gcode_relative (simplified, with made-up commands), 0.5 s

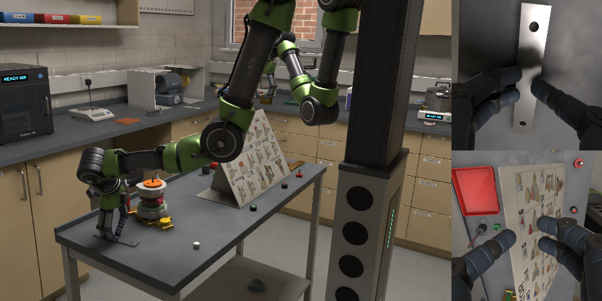R 426 -392 333, 0 0 -100, -100 -4 0, 20, tips 0 -19 145, 12 18 147, -12 18 147. L 488 349 20, 0 2 -100, 17 -99 -2, 9, tips 0 13 143, 12 -13 145, -12 -13 145. Base. Camera -330 1049 590, 52 -81 -29, -84 -55 2

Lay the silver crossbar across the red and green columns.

T1 G91 G1 X0.0 Y0.0 Z0.0 A0.0 B0.0 C-0.4 S20.4
T2 G91 G1 X0.3 Y-3.6 Z20.6 A0.0 B0.3 C0.5 S0.0
T2 M100 (thumb) 0.0 0.9 1.3
T2 M100 (index) 0.0 0.6 0.0
T2 M100 (middle) 0.0 -1.0 0.6
